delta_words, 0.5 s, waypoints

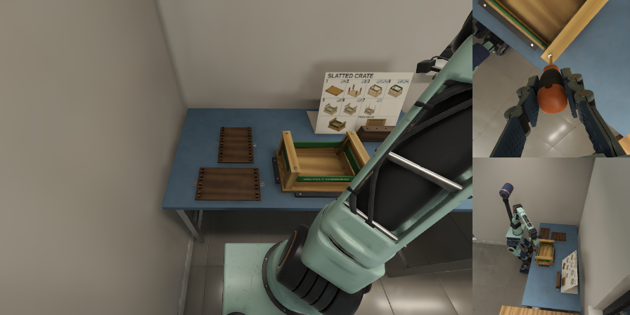R 498 370 366, 0 100 1, 57 0 82, 31. Base. Head 0 53. Camera 688, 0 79 61, 100 0 0

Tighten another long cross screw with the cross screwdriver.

R left 1 down 5 near 1 cw 52 close 9 B500500500 E500500
